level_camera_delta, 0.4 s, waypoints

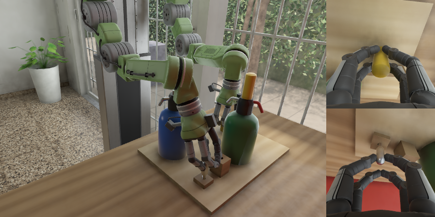R 133 394 477, 38 90 -22, 50 0 86, 11, tips 18 -14 146, 18 14 146, -18 5 143, -18 -5 143. L 247 435 762, 0 100 0, 73 0 68, 3, tips 19 10 146, 18 -9 145, -18 -10 145, -18 10 146. Base. Camera 478, 1 44 90, 100 -2 0

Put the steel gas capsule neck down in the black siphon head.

R489423518500500500489t500525487i500465480m500475485r500525485 L500500500500500500497t500495498i500507497m500507497r500492497 B500500500
